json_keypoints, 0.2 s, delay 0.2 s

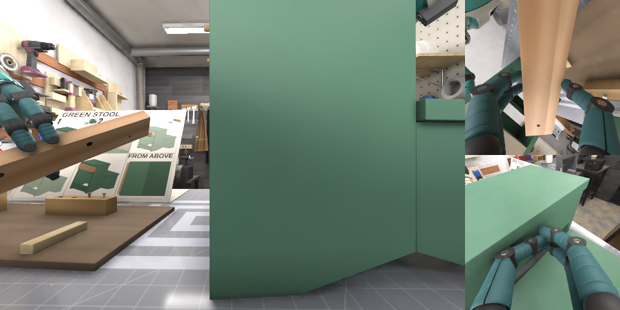R 554 22 1244, 22 86 -47, 97 -25 0, 0, tips 0 -2 142, 12 2 146, -12 1 145. L 315 374 1081, 19 -68 -71, 44 70 -56, 59, tips 0 39 145, 12 -37 147, -12 -37 147. Base. Head 25 0. Camera 189 37 1080, 91 42 0, 42 -91 0
{"right": {"points": [527.9, -80.7, 1300.2, 544.4, 24.4, 1243.8, 563.8, 19.5, 1243.8], "thumb": [0.0, -1.9, 141.6], "index": [11.5, 2.4, 146.3], "middle": [-11.5, 0.9, 145.5]}, "left": {"points": [292.4, 455.7, 1165.4, 332.1, 401.4, 1058.5, 297.8, 346.0, 1103.0], "thumb": [0.0, 38.7, 145.5], "index": [11.5, -37.3, 146.6], "middle": [-11.5, -37.3, 146.6]}, "base": [0.0, 0.0, 0.000], "head": [0.438, 0.000]}

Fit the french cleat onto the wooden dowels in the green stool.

{"right": {"points": [525.7, -75.6, 1300.4, 541.9, 29.4, 1243.6, 561.3, 24.5, 1243.6], "thumb": [0.0, -4.9, 143.3], "index": [11.5, -1.5, 144.6], "middle": [-11.5, -0.1, 144.8]}, "left": {"points": [305.7, 445.7, 1161.6, 346.3, 369.0, 1072.8, 327.4, 330.6, 1120.4], "thumb": [0.0, 20.4, 141.5], "index": [11.5, -23.3, 144.5], "middle": [-11.5, -22.4, 144.4]}, "base": [-0.1, 0.0, 0.000], "head": [0.436, 0.001]}
